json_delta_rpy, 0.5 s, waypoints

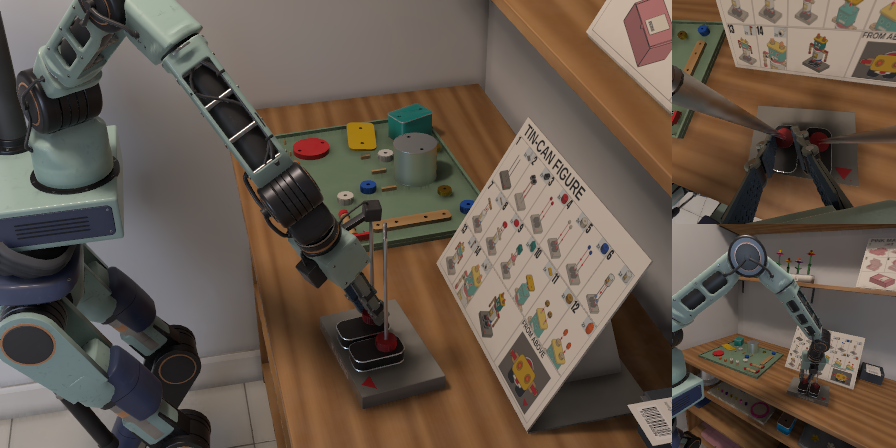R 461 -361 81, 41 22 -89, 47 -88 0, 27. Base. Camera 222 -1551 1012, 14 83 -54, 98 -18 -4

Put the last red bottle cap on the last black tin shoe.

{"arm": {"position": {"x": 0.0, "y": 0.0, "z": -9.0}, "rotation": {"roll": -0.4, "pitch": 0.5, "yaw": 0.0}, "grip": 0.30}, "base": {"forward": -0.1, "left": 0.1, "turn_left": 0.0}}
